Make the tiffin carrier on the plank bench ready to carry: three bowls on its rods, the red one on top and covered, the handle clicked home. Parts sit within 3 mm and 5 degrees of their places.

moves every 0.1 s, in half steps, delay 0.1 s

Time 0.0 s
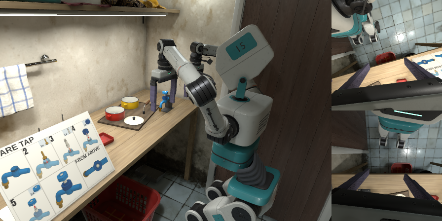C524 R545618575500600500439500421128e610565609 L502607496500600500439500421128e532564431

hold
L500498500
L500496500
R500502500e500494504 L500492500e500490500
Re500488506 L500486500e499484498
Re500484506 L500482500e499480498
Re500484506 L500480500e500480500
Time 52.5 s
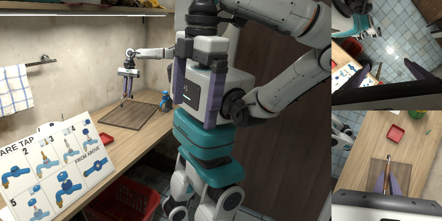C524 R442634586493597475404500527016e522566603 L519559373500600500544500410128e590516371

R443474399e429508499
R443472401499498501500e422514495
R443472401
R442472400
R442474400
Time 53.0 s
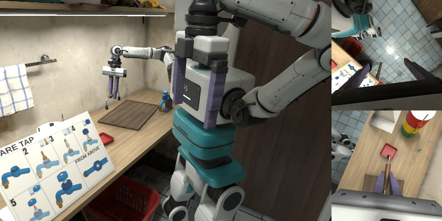C524 R425625556493597475404500526016e496570600 L519559373500600500544500410128e590516371

R442474400
R443472401
R443472401500498503500
R443472399
R443474401
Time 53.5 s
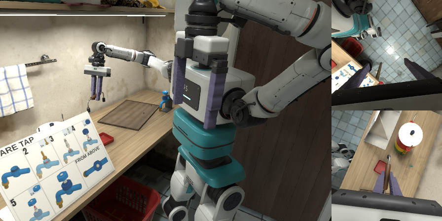C524 R409618528493597475403500525016e468576586 L519559373500600500544500410128e590516371

R448476411
R456478423499500501500
R468484442
R478490462
R488494481
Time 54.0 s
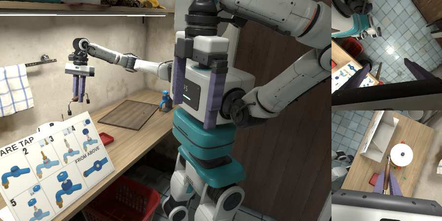C524 R398613508493597475403500525016e454577571 L519559373500600500544500410128e590516371

hold
hold
hold
hold
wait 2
R481500483e486492480
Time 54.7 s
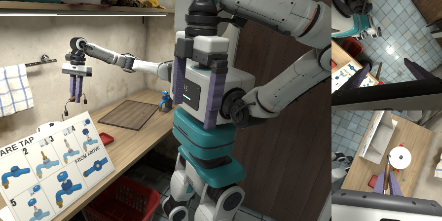C524 R396612506493596475403499525016e453577569 L519559373500600500544500410128e590516371

R457500464
R440500450
R430500440
R426498439
R432502445
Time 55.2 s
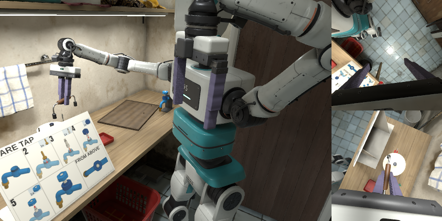C524 R385612496494597475403500525016e445575554 L519559373500600500544500410128e590515371

R452518460
R473532479
R487532494
R496524499
R500520500
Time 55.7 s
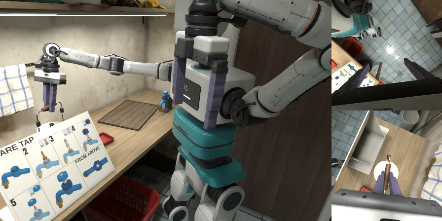C524 R373618487493596475403499525016e441575540 L519559373500600500544500410128e590515371

R501518499
R500510500
R501504501
hold
hold
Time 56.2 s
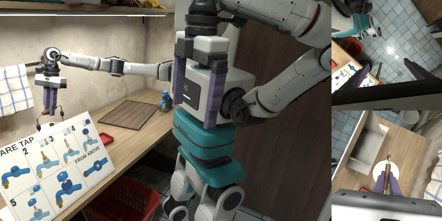C524 R373621487492596475403499525016e441576541 L519559373500600500544500410128e590515371

hold
R500510500
R500522500
R500528497
R500530497
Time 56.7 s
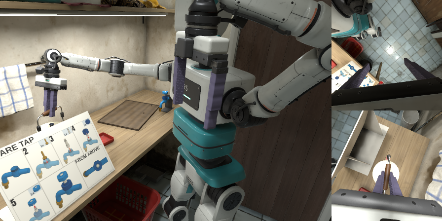C524 R373623487492596475403499526016e441577541 L519559373500600500544500410128e590515371

R500532497
hold
hold
R501516501
R501504501
R501494501
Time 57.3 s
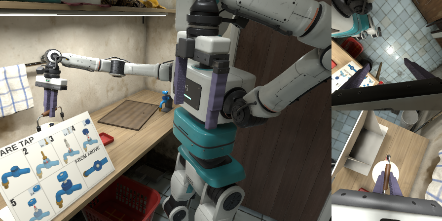C524 R373623487491596474403498526016e441577542 L519559373500600500544500410128e590516371

R501486501
R503484500
hold
R500488497500500500500
hold
